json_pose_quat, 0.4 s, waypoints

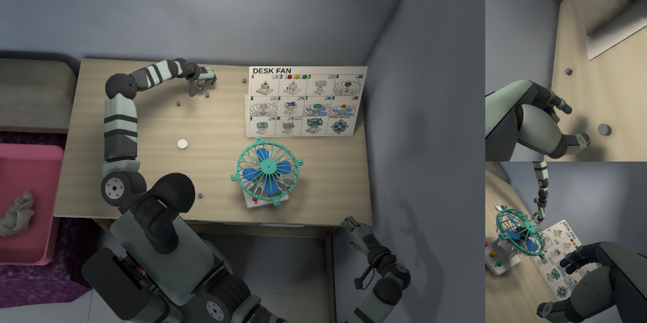R 457 -328 310, 14 36 -92, 33 86 39, 52, tips 13 7 105, 20 72 105, 6 72 105, -8 34 55. L 590 430 69, 1 0 -100, -97 23 -1, 20, tips 13 -17 104, 13 -62 105, 5 -37 63, -9 -34 56. Base. Camera -7 -260 1580, 29 23 -93, 71 -70 5
{"right": {"position": [0.457, -0.328, 0.310], "rotation": [0.034, 0.179, 0.964, 0.195], "gripper": 0.052, "thumb": [0.013, 0.007, 0.105], "index": [0.020, 0.072, 0.105], "middle": [0.006, 0.072, 0.105], "ring": [-0.008, 0.034, 0.055]}, "left": {"position": [0.590, 0.430, 0.069], "rotation": [0.002, -0.618, 0.786, -0.002], "gripper": 0.020, "thumb": [0.013, -0.017, 0.104], "index": [0.013, -0.062, 0.105], "middle": [0.005, -0.037, 0.063], "ring": [-0.009, -0.034, 0.056]}, "base": [0.000, 0.000, 0.000]}

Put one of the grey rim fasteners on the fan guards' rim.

{"right": {"position": [0.458, -0.328, 0.310], "index": [0.020, 0.072, 0.106]}, "left": {"position": [0.583, 0.423, 0.029], "rotation": [0.005, -0.622, 0.783, 0.002]}}
